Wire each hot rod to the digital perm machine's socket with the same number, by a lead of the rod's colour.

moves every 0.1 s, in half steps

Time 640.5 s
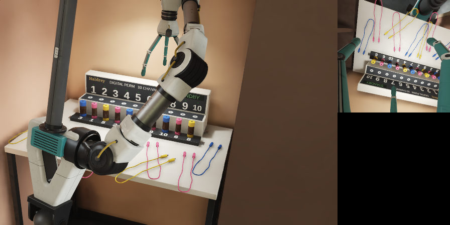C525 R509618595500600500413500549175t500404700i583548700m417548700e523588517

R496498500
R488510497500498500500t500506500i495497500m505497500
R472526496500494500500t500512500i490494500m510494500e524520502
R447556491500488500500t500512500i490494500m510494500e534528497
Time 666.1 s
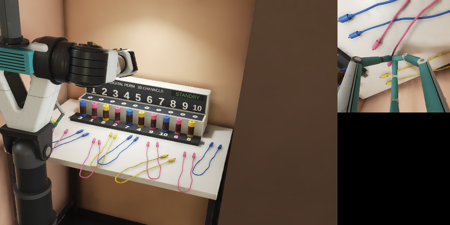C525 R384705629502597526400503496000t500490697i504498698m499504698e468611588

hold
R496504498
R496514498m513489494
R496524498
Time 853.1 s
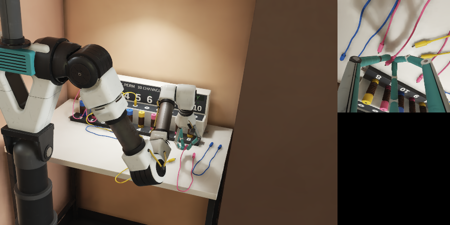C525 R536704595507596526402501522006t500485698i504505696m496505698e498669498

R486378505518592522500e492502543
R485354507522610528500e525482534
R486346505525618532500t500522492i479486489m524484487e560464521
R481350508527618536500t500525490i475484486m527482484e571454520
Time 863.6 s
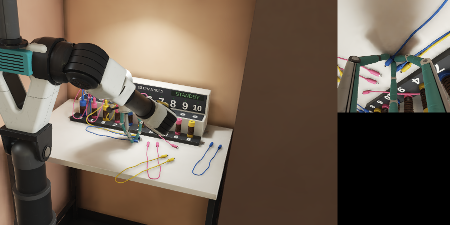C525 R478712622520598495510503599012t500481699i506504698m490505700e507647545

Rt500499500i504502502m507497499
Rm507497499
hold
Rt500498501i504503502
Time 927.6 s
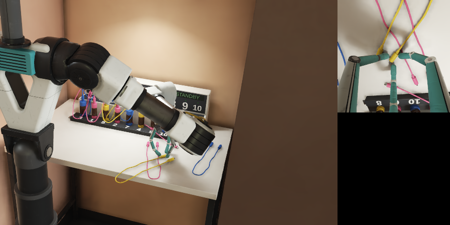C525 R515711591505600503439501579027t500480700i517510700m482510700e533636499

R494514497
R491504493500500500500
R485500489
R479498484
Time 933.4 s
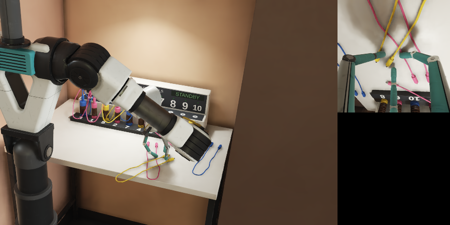C525 R512711589523597512445503583042t500470699i520512698m475514699e530640496

Ri511507502
Ri512507502
Ri512507503
R494500497i512507503
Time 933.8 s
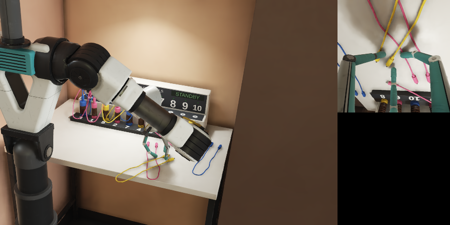C525 R512711589523597512445503583043t500471699i522513698m475514699e530640496

R494492497i512507503
R494480497i513507503
R494472499
R496468500t500503500i501500501m502499500
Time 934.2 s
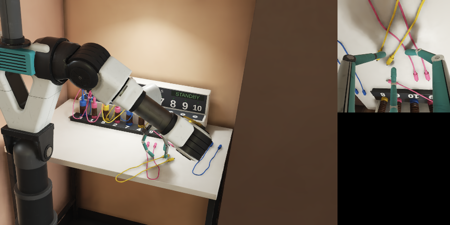C525 R512708589523597512445503583052t500471699i534520701m475514699e531640496

R498474500t500505500i489493499m504498500
Rt500505500i487493498
Rt500505500i488493498m504498500
R498496498t500504500i494497499m504498500
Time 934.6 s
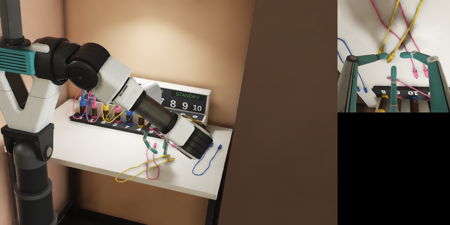C525 R512706589523597512445503583033t500478699i520511699m480512699e531639497

Rt500501500i499499500m501499500
Rt500508498i491495497m510494497
Rt500501500i499499500m501499500
Rt500508498i490494497m510494497
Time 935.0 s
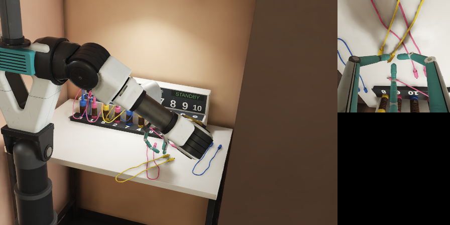C525 R512705589523597512445503583021t500483699i515508698m486508698e531639497

Rt500497501i503502502m496502502
hold
hold
R506502503500498498500t500494500i506503500m495503500
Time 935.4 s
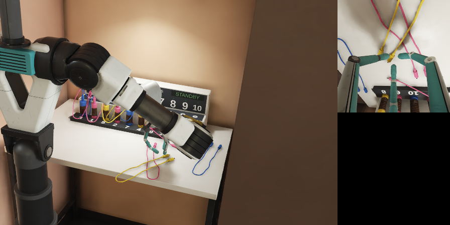C525 R512705589523597512445503583026t500480699i517510700m483510700e531639497

R512506505t500494500i505503500m495503500
R512506505500496500500
Rt500503500i497498500m503499500
Ri495497499m506497499
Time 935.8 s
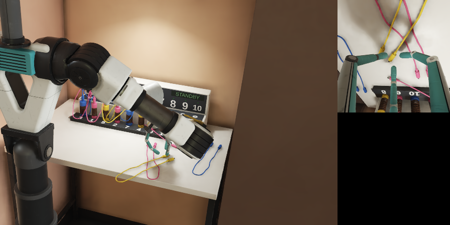C525 R514707590523597512443503582032t500477699i519511699m481511699e532638497

Rt500512496i484490494m517490494
Rt500502500i499500500m501499500
Rt500508498i491495497m509495497
Rt500496502i507505503m492505503
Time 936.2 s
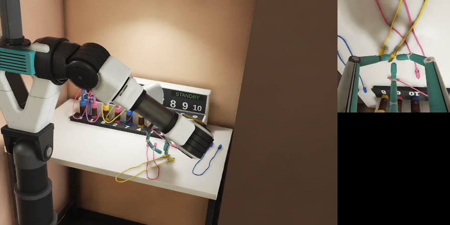C525 R514707589523597512443503582011t500486697i510506697m491506697e532638497

Rt500496502
hold
Ri503501501
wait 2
R498506500
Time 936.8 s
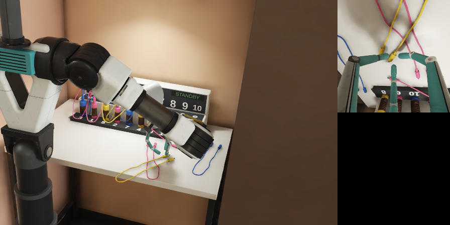C525 R514707589523597512443503582027t500480700i517510699m483510699e532638497

R498516500
R498532500500502500500
R500542500
R500542500
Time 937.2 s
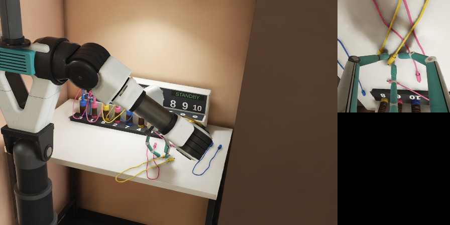C525 R514711590523597512444503583027t500480700i517510699m483510699e531640496

R500534498t500504499i498499500m502499500
R500528498t500506500i500501503m503498501
R500526498t500504500i502501503m504498500
Ri503500503m504497500
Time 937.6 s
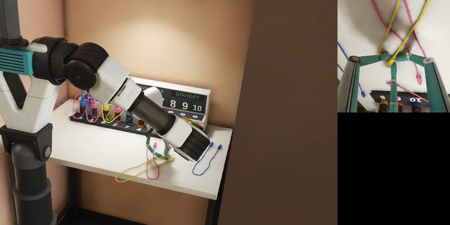C525 R514712590524596512444504583018t500482699i509507696m486509700e530640497

Rt500504500i502499503m505497500
hold
Ri502499503m504497500
Rt500499501i506502503m505497500
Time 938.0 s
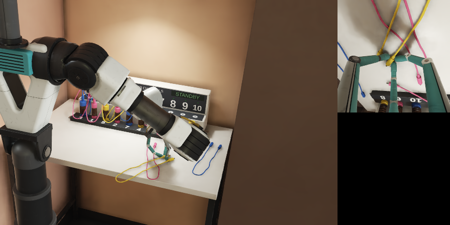C525 R514713590524596512444504583013t500482699i507505697m490506700e530641497

Ri504501502m502499499
Rt500511497i492494497m514492493
Rt500522492i479487490m527484485
Rt500529488i471482483m533480480
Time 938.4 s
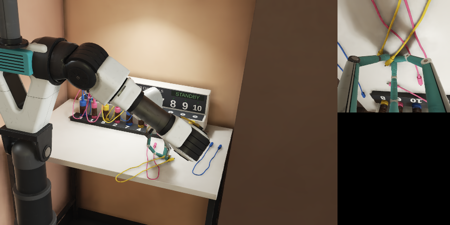C525 R514713589524596511444504583006t500483697i504504696m495504698e530641497

Ri472482484
Rt500527490m531481482
hold
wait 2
R496512502
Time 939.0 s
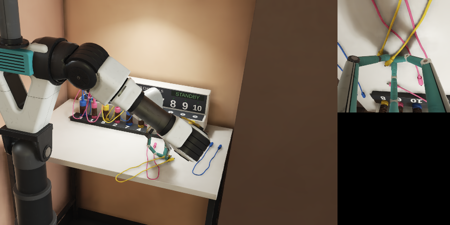C525 R514713589524596512444504583005t500484697i503504695m496503697e530641497

R496502502
R496484502
R496464502
R496454500t500523492i476484488m527482485
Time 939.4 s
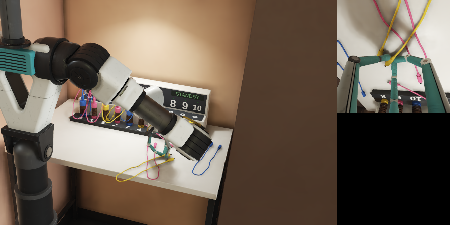C525 R514710590523597512444503583005t500485697i504504696m496504697e531640497

R496458498t500518495i483488492m521486489
R496474498
Ri482488491
hold
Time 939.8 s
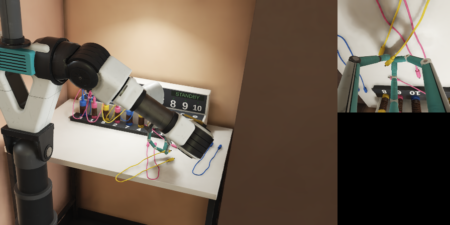C525 R514706590523597512444503583005t500484698i504504696m496504697e532638497

hold
R500478498506514499500
R504454500514532499500
R510416501526562502500
R514384501536588505500
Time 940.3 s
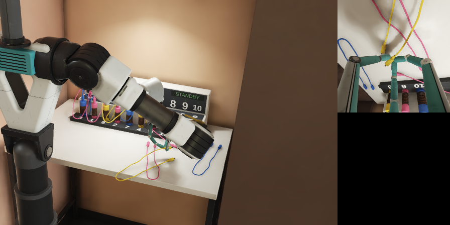C525 R515700590525596514457497590005t500484698i504504696m496504697e532638496

R518362500545606508500
R520354502551612510500t500522492i478486489m524484487e504494494
R523358510553614515500t500524490i475484486m528482484e524466502
R526370520555612517500t500527489i472482484m531480481e533448513
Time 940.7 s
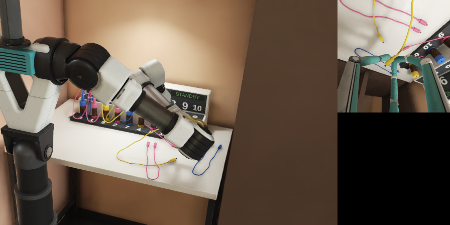C525 R519680591530593522510474596005t500485698i504504696m496504697e533637495

R530396543558610521500e526456524
R532424567560610523500e505490539
R536456593564608528500e475534556
R536480616566604530500e450566570
